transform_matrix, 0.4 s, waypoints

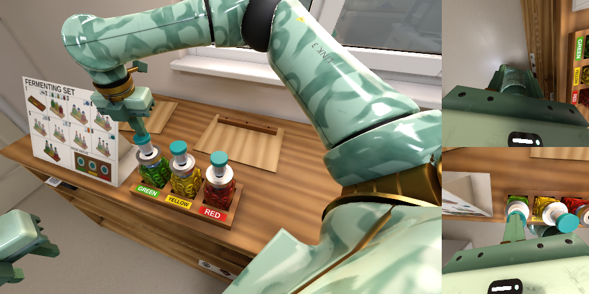R 547 -118 226, 11 -9 -99, -70 -71 -1, 0. L 401 149 168, 17 2 -98, 9 -100 0, 40. Base. Head -40 45. Camera 141 -52 519, 54 -45 -71, -64 -77 0
right matrix: 0.707 -0.699 0.106 0.547 -0.693 -0.715 -0.092 -0.118 0.140 -0.009 -0.990 0.226; gripper: 0.000
left matrix: 0.981 0.091 0.174 0.401 0.089 -0.996 0.016 0.149 0.175 0.000 -0.985 0.168; gripper: 0.040
base: 0.000 0.000 0.000
head: -0.697 0.787

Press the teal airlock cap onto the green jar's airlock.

right matrix: 0.708 -0.699 0.101 0.547 -0.693 -0.715 -0.095 -0.118 0.138 -0.003 -0.990 0.230
left matrix: 0.981 0.091 0.173 0.403 0.089 -0.996 0.016 0.149 0.174 0.000 -0.985 0.168
